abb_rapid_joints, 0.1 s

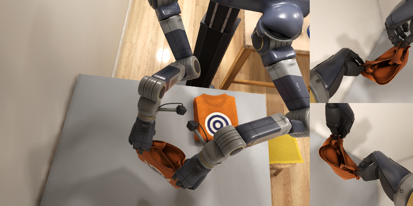R joints -51 56 41 88 -32 -86 -16, 577 0 1075, 10 -1 -100, 96 26 9, 0, tips 18 38 124, 22 53 126, 4 52 125, -13 47 122, -28 49 109. L joints 43 76 -73 88 61 -65 29, 604 148 1074, 6 -15 -99, -96 26 -10, 0, tips 15 -44 124, 19 -59 125, 1 -53 125, -13 -49 122, -27 -51 110. Torso joints 639. Base. Camera 710 122 1890, -33 -20 -92, -49 87 -1
T_ROB_R: MoveAbsJ [-51.2,55.8,40.5,88.0,-31.5,-86.4,-16.1], vmax, fine, tool0;
T_ROB_R: g_MoveTo 0.0;
T_ROB_R: Set_thumb [17.7,38.4,124.3];
T_ROB_R: Set_index [21.7,53.5,126.0];
T_ROB_R: Set_middle [4.2,51.8,125.1];
T_ROB_R: Set_ring [-12.5,47.1,122.1];
T_ROB_R: Set_little [-28.0,48.7,109.4];
T_ROB_L: MoveAbsJ [43.2,75.7,-73.0,88.4,61.3,-64.7,29.2], vmax, fine, tool0;
T_ROB_L: g_MoveTo 0.0;
T_ROB_L: Set_thumb [15.1,-44.4,123.7];
T_ROB_L: Set_index [19.5,-58.9,125.4];
T_ROB_L: Set_middle [1.1,-52.6,125.1];
T_ROB_L: Set_ring [-12.8,-49.3,121.7];
T_ROB_L: Set_little [-27.3,-50.6,109.5];
Set_torso [639.4];
Set_base [0.0,0.0,0.0];

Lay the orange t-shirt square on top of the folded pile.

T_ROB_R: MoveAbsJ [-50.6,56.0,40.5,87.3,-30.4,-85.8,-17.6], vmax, fine, tool0;
T_ROB_R: Set_thumb [21.5,81.0,97.7];
T_ROB_R: Set_index [18.3,27.0,111.8];
T_ROB_R: Set_middle [5.0,39.7,118.1];
T_ROB_R: Set_ring [-12.5,47.8,122.0];
T_ROB_R: Set_little [-27.9,49.5,109.4];
T_ROB_L: MoveAbsJ [43.5,76.1,-73.6,88.9,60.5,-64.9,31.3], vmax, fine, tool0;
T_ROB_L: Set_thumb [21.5,-85.0,96.3];
T_ROB_L: Set_index [19.7,-34.2,113.8];
T_ROB_L: Set_middle [4.5,-39.4,117.7];
T_ROB_L: Set_ring [-12.8,-49.9,121.2];
T_ROB_L: Set_little [-27.2,-50.5,109.5];
